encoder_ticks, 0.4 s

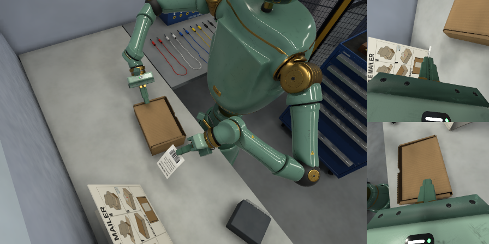R joints 64 50 -82 101 120 -50 -41, 452 -110 117, 6 74 -67, 100 -8 0, 0. L joints 27 54 -33 134 58 -81 -13, 463 208 197, 69 -28 -67, -71 -6 -71, 0. Torso joints 400. Base. Camera 687 482 945, -33 -43 -84, -87 49 10
2782,2622,1117,3192,3409,1476,1579,0,2351,2662,1674,3575,2702,1130,1900,0,400,0,0,2048

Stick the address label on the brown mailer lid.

2781,2622,1118,3192,3410,1476,1577,0,2428,2465,1542,3564,2640,972,1975,0,400,0,0,2048
